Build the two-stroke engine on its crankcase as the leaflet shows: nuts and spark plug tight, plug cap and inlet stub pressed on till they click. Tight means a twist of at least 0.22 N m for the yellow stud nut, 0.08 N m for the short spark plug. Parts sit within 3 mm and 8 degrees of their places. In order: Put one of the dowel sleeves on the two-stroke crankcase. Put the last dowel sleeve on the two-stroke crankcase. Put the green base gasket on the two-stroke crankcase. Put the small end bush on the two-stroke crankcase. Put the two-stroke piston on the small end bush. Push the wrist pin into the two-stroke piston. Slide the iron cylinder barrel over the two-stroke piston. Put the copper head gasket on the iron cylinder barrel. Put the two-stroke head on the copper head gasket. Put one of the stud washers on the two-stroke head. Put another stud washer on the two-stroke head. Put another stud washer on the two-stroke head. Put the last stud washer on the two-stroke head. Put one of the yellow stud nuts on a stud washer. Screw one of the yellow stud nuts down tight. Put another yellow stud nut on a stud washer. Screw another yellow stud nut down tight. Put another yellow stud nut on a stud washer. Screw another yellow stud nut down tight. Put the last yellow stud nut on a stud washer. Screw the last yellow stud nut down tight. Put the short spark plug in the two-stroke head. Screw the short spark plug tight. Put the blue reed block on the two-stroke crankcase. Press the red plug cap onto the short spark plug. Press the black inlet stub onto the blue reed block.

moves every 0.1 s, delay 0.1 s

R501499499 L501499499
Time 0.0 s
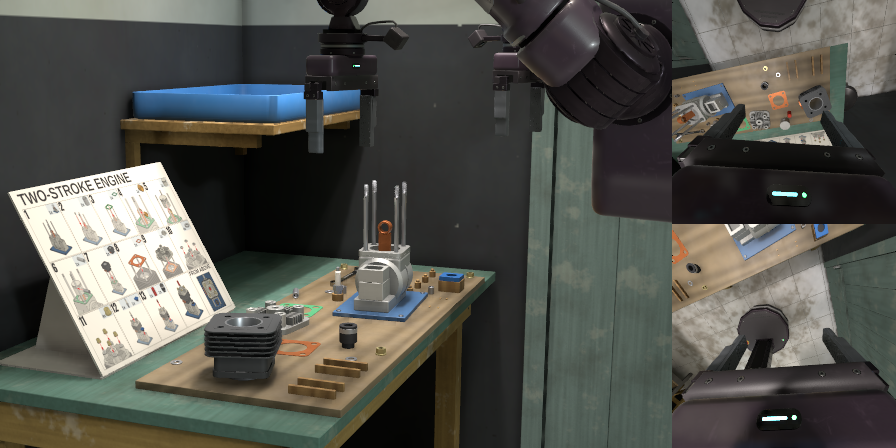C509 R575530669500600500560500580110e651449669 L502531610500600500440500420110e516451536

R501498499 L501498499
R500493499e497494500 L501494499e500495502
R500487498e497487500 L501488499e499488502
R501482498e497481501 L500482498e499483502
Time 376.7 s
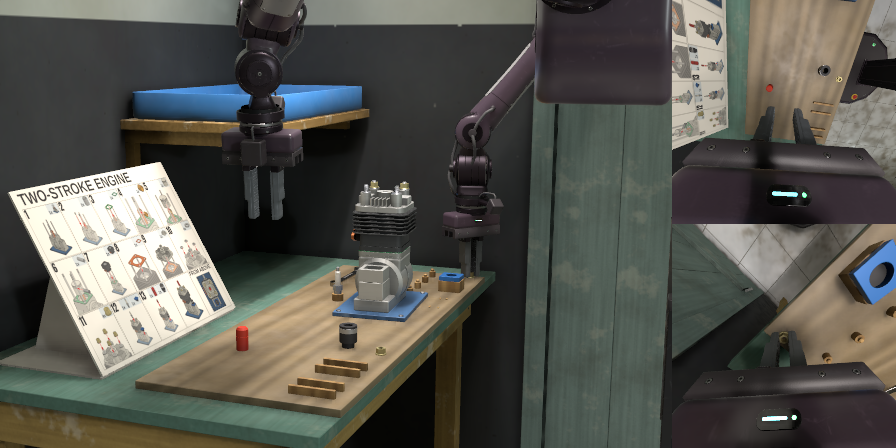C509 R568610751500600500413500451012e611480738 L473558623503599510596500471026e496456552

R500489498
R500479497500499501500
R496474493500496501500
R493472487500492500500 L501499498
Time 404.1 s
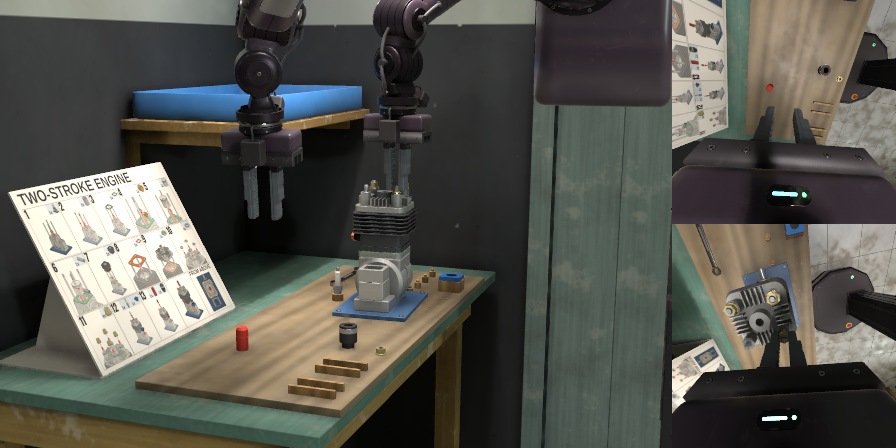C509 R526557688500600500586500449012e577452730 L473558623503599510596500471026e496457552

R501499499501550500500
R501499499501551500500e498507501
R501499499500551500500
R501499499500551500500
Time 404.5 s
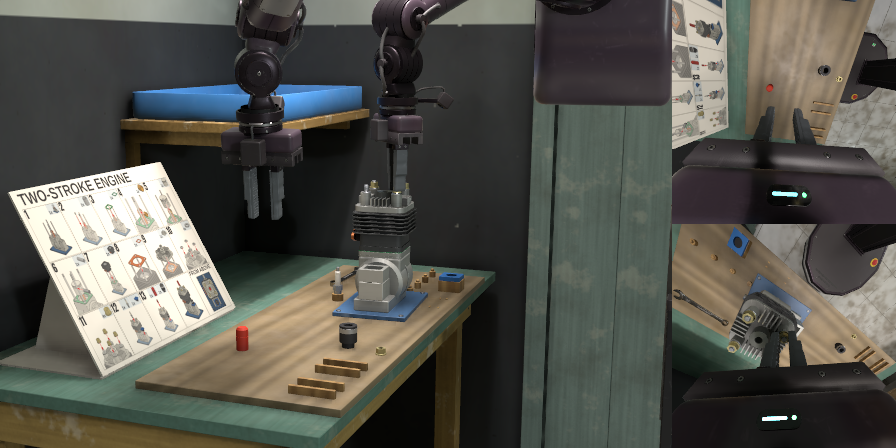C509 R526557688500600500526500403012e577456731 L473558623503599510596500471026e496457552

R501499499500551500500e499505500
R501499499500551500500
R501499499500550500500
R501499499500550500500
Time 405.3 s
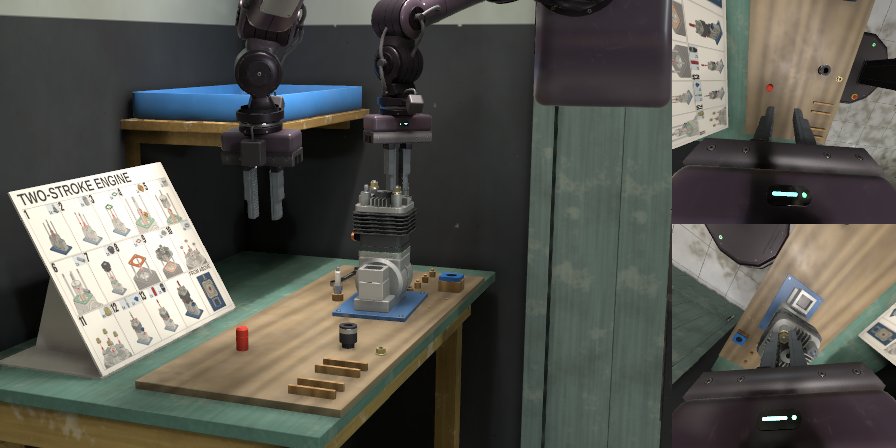C509 R526557688500600500403500474012e579461732 L473558623503599510596500471026e496457552

R501498499500551500500e499503500
R501498499500550500500e494494496
R501498499500550500500
R500498499500551500500e496502498
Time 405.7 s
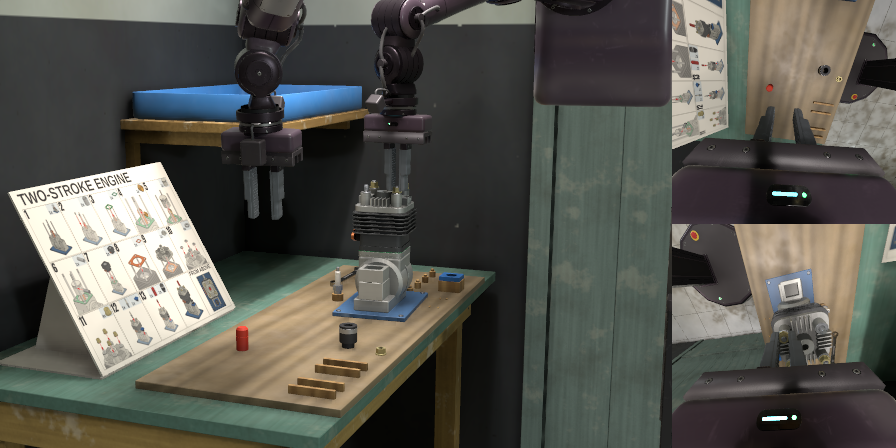C509 R526557688500600500413500550012e579462733 L473558623503599510596500471026e496457552

R500498499500551500500
R500498499500551500500e498498499
R500498499500551500500e497496498
R500498499500551500500
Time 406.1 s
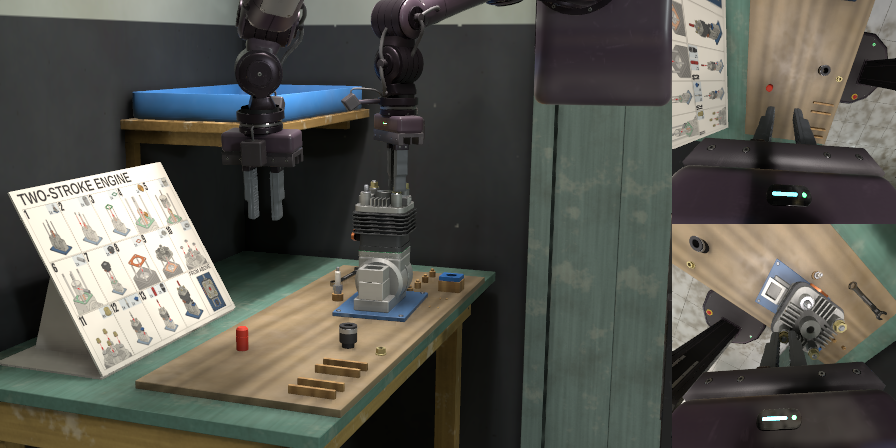C509 R526557688500600500474500597012e579462733 L473558623503599510596500471026e496457552

R500498499500550500500e499503500
R500498499500539500510
R500498499500519500509
hold
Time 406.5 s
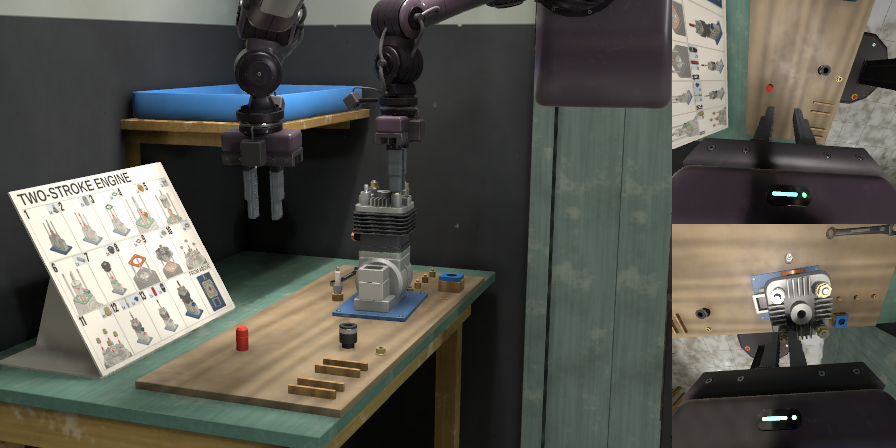C509 R526557688500600500537500593012e579463733 L473558623503599510596500471026e496457552

hold
hold
hold
R502500499500497500500
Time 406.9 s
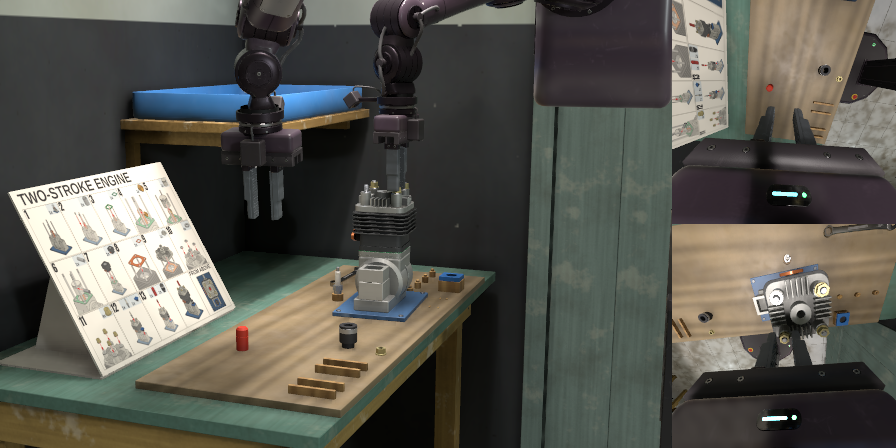C509 R526557688500600500538500592021e579463733 L473558623503599510596500471026e496457552

R502500499500494500500
R501500499500492500500
R501500499500491500500
R501499499500484500500
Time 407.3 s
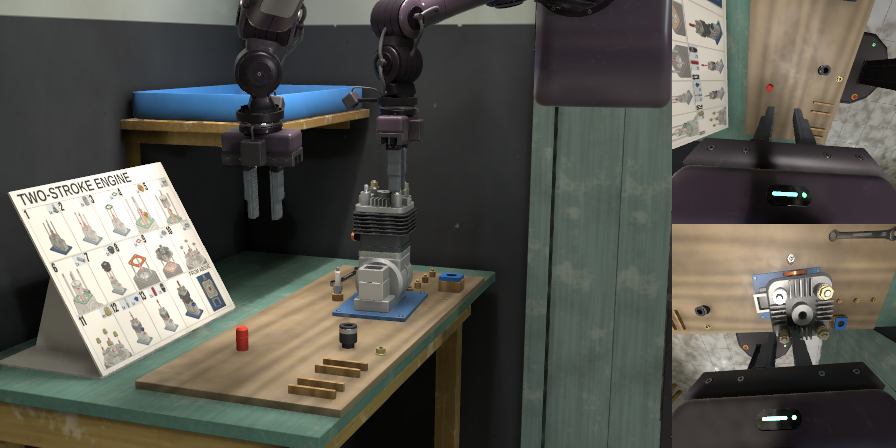C509 R526557688500600500529500596021e579463733 L473558623503599510596500471026e496457552

R501499499500472500500e496495498
R501499499500464500500
R501500499500461500500
R501500500500461501500
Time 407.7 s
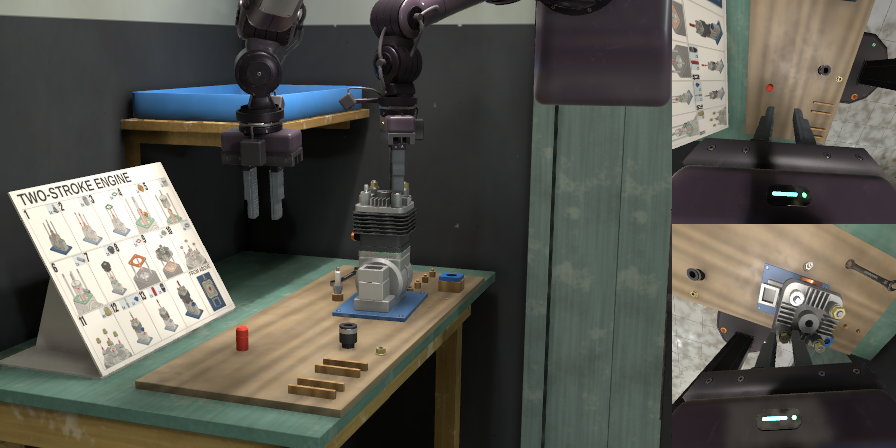C509 R526557688501600499485501599021e579462732 L473558623503599510596500471026e496457552

R501499500500461501500e496494497
R502499499501470500500
R501499499500486500500
R501499499500497500500
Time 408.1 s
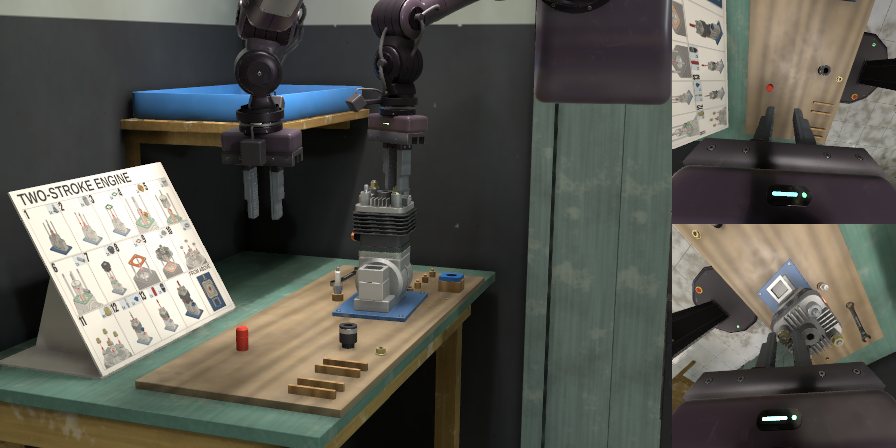C509 R526557688500600500441500581021e578460732 L473558623503599510596500471026e496456552

hold
R501499499500501500479
hold
hold
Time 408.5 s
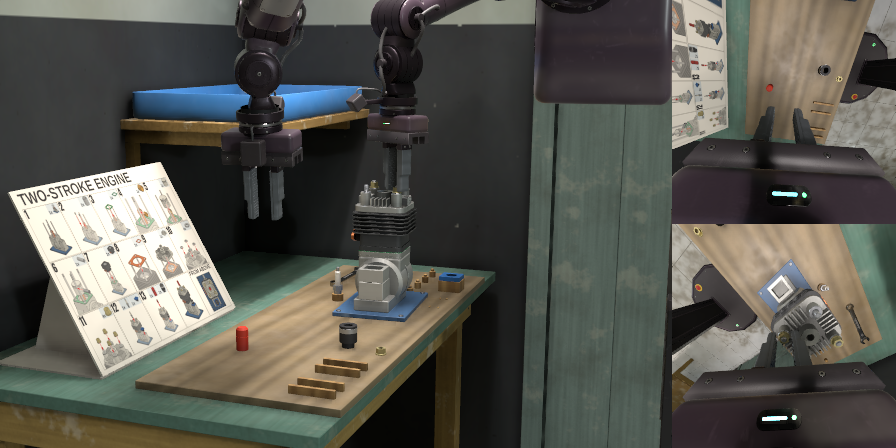C509 R526557688500600500439500579021e578460732 L473558623503599510596500471026e496457552

hold
hold
hold
R501500499500502500500
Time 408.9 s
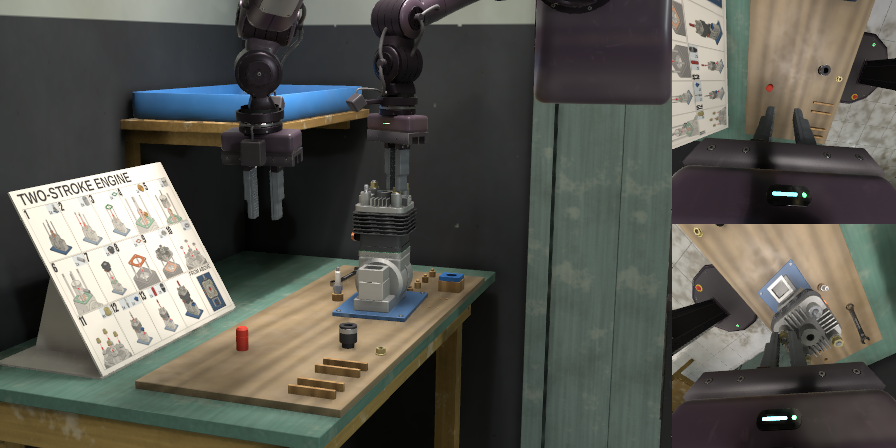C509 R526557688500600500439500579012e578460732 L473558623503599510596500471026e496457552

R501500499500507500500
R501500499500514500500
R501500499500522500500
R501500499500526500500
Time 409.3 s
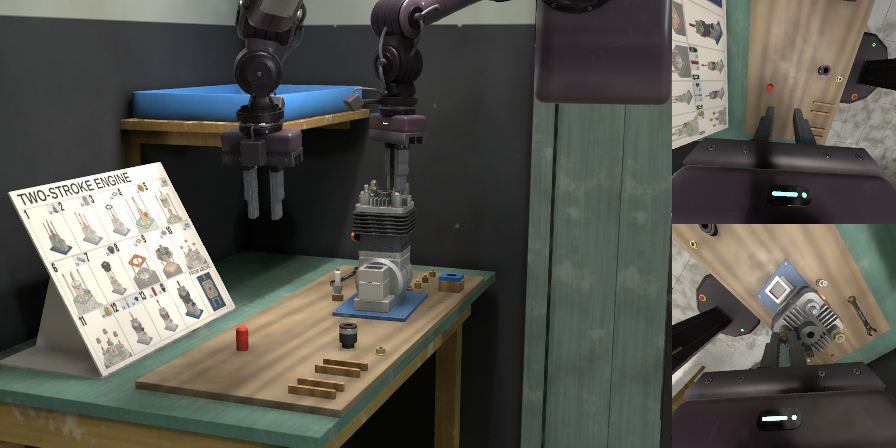C509 R526557688500600500448500586012e578460732 L473558623503599510596500471026e496457552

R501500499500527500500
R501500499500528500500
R501500499500528500500e498501499
R501500499500522500500
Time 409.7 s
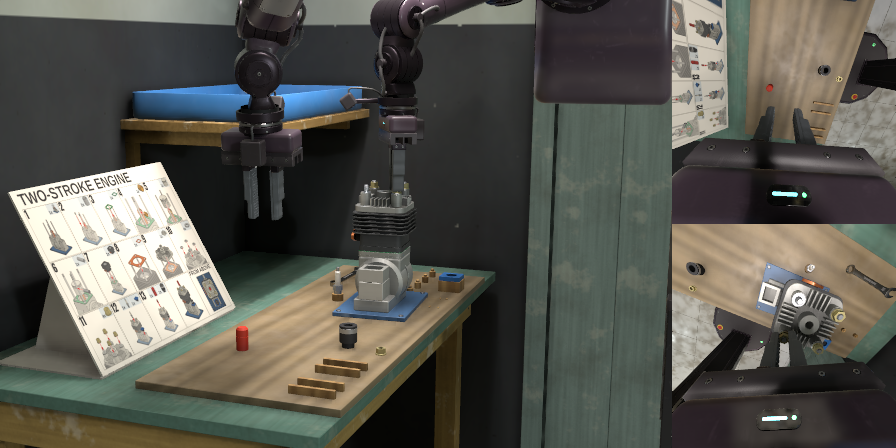C509 R526557688500600500492500600012e579462733 L473558623503599510596500471026e496457552

hold
R501500499500503500500
hold
hold
hold
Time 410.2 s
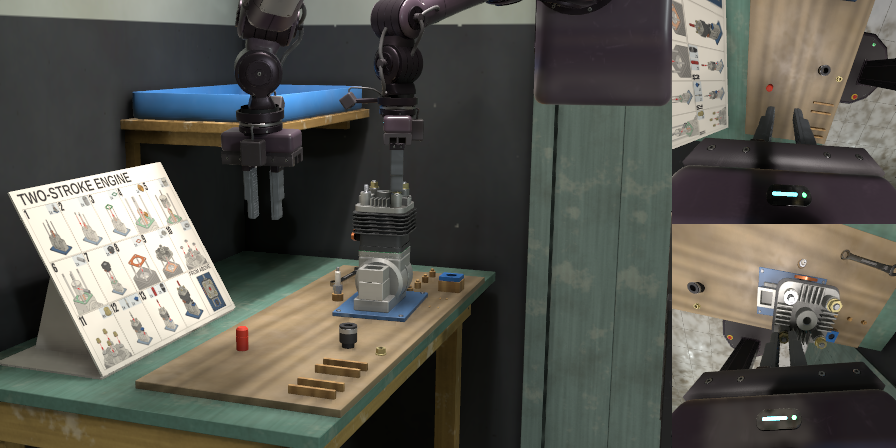C509 R526557688500600500505500600012e579462732 L473558623503599510596500471026e496457552

hold
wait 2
R501500499500512500500
R501500499500522500500
R501500499500516500500
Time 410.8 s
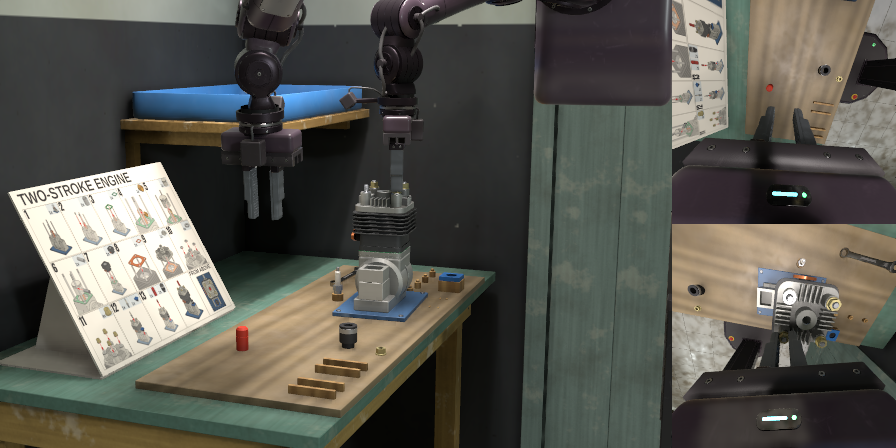C509 R526557688500600500512500599013e579463733 L473558623503599510596500471026e496457552

R501499499500506500500
hold
hold
hold
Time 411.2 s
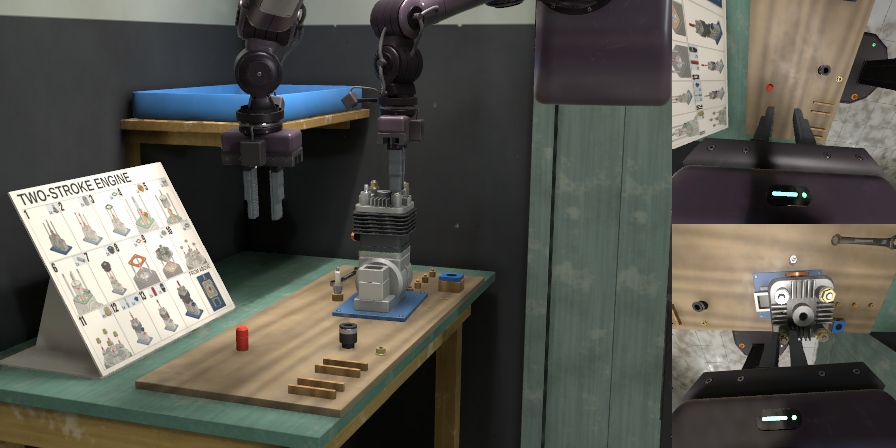C509 R526557688500600500525500597013e579463733 L473558623503599510596500471026e496457552

hold
R501499499500501500510
R501499499500501500508
hold
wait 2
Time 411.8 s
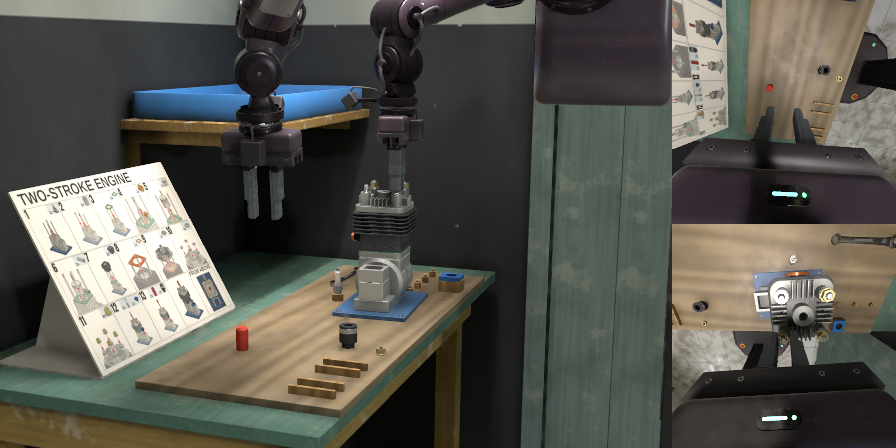C509 R526557688500600500526500597023e579463733 L473558623503599510596500471026e496457552

R501500499
hold
hold
R501490498500499500500e498488498
R501481495500497500500e496482496
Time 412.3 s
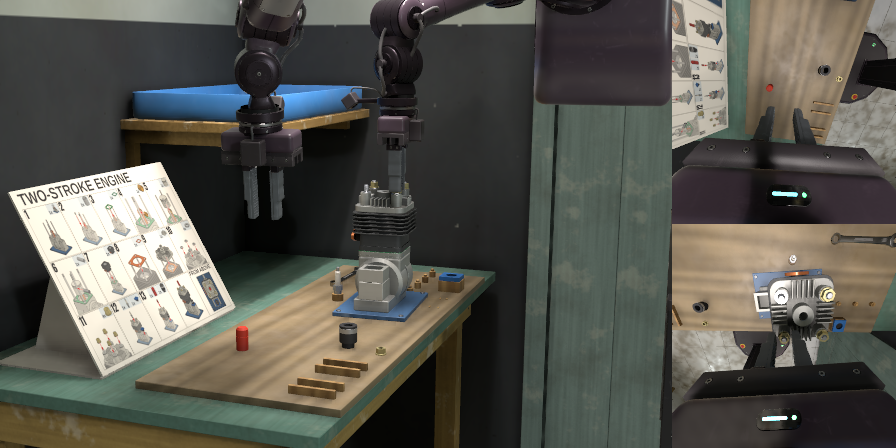C509 R526557688500600500527500596021e579463733 L473558623503599510596500471026e496457552

R499480489500493500500e493484495
R499485483500489500500e488485492
R498490477500485500500e483490490
R497496473500481500500e478494487
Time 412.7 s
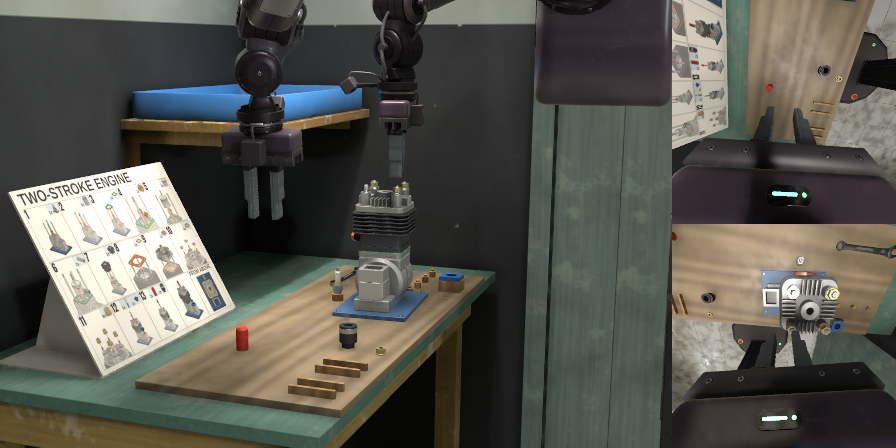C509 R526550685500600500519500598021e577456731 L473558623503599510596500471026e496457552

R497509469500477500500
R496520466500473500503
R495529461500469500500
R495535457500466501500e461514470
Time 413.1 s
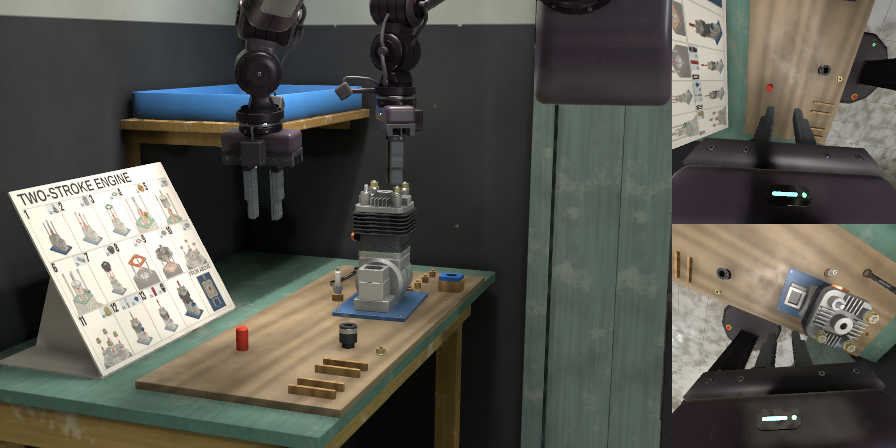C509 R524553671501600500481500598021e565456724 L473558622503599510596500471026e496457552

R495537455500465501500e461516464
R495537456500465500504e464520461
R496537456500465500500e468521459
R496537456500465501500e471519455
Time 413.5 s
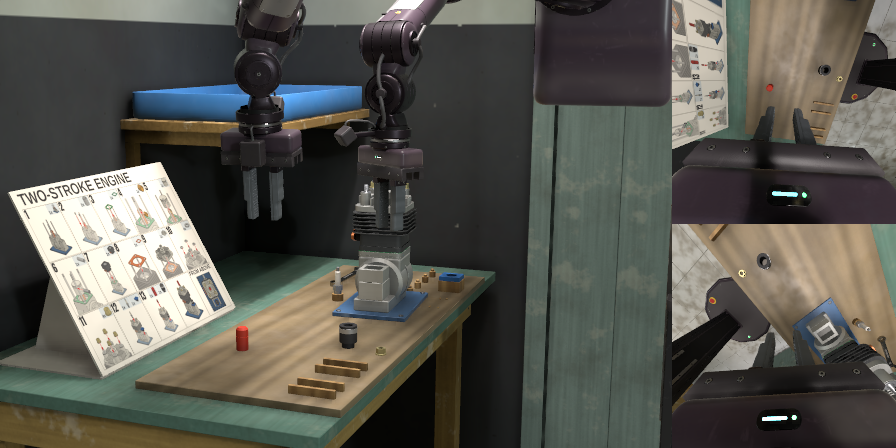C509 R521570651501600500433500574025e548463708 L473558622503599510596500471026e496457552

R496537457499465501500
R496536458499466500500
R496532462500469500500
R496527468500473501500e493525466
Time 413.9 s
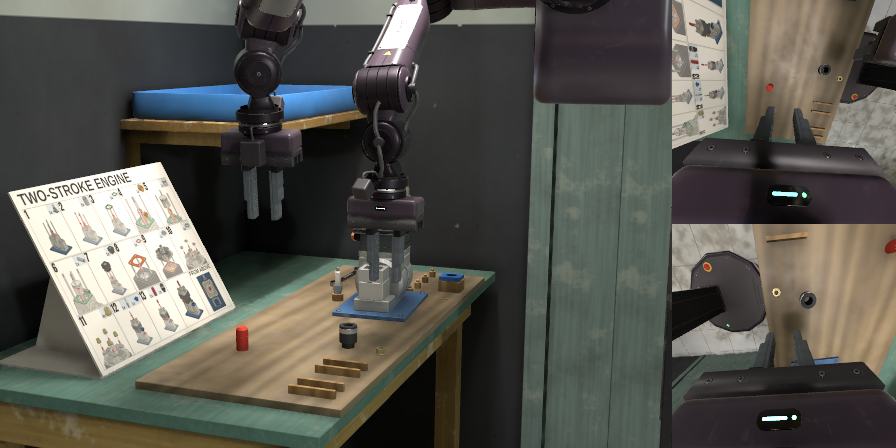C509 R518587632501600500404501529025e537473688 L473558622503599510596500471026e496457552

R498524479500482501500e500530482
R500522489499491501500e503527492
R501516496499496501500e503520496
R501511501e503515499
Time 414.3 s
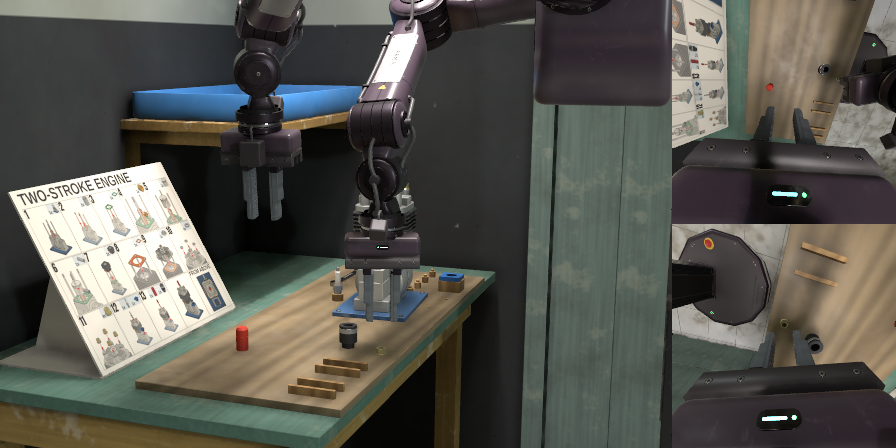C509 R517599621500600500400500500025e536484677 L473558622503599511596500471026e496457552

R501506501e503511501
R501503500e503508502
Re502505502
hold
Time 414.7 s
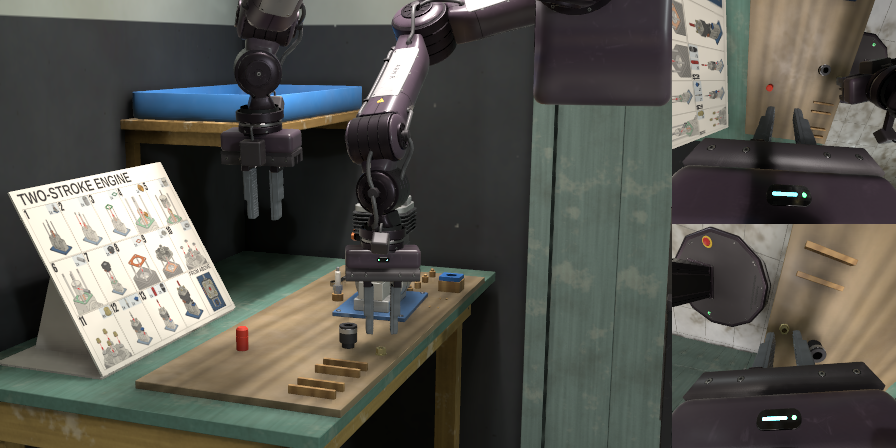C509 R517602621500600500400500499025e537489678 L473558622503599511596500471026e496457552

hold
hold
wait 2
R502499502
hold
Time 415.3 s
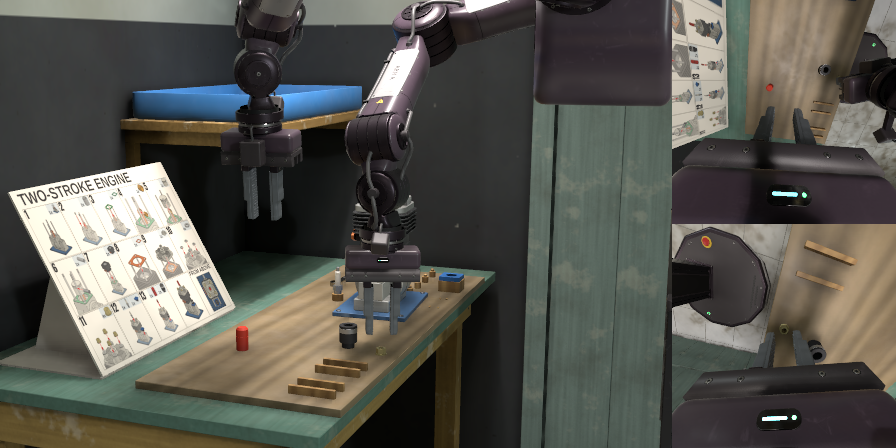C509 R517602621500600500400500499025e538489678 L473558622503599511596500471026e496457552

R501500502
R501500501
hold
hold
R501501500500492500500
